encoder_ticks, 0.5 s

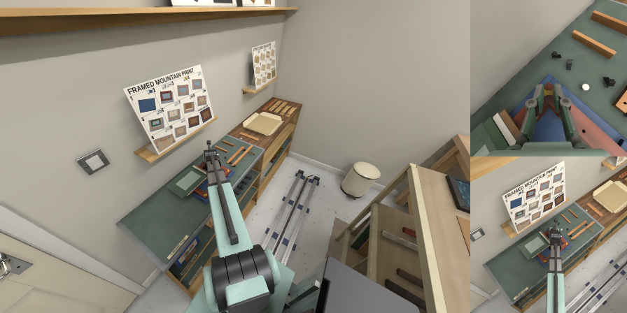R joints 42 80 76 76 4 -35 3, 625 -498 61, 55 -43 -71, -69 -71 -10, 17. Torso joints 664. Base. Head -56 42. Camera 1 100 841, 41 -62 -67, -83 -55 0
2522,2953,76,76,2097,1650,2077,17,664,0,0,2048,1406,2527

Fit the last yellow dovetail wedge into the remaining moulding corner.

2499,2980,89,89,1994,1520,2135,0,664,0,0,2048,1406,2527
